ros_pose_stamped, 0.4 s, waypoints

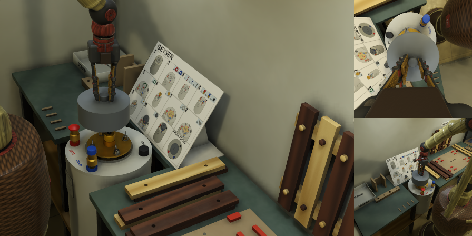R 416 101 215, 0 1 -100, -98 18 0, 30. Base. Camera 5 -1181 986, 40 75 -54, 90 -43 7
pose: {position: {x: 0.4156, y: 0.1010, z: 0.2147}, orientation: {x: -0.642, y: 0.767, z: 0.004, w: 0.001}}
gripper: {position: 0.0299}
base: {forward: 0.0000, left: 0.0000, turn_left: 0.000}

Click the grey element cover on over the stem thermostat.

pose: {position: {x: 0.4213, y: 0.0670, z: 0.1762}, orientation: {x: -0.642, y: 0.767, z: -0.002, w: -0.003}}
gripper: {position: 0.0205}
base: {forward: 0.0001, left: 0.0000, turn_left: 0.000}
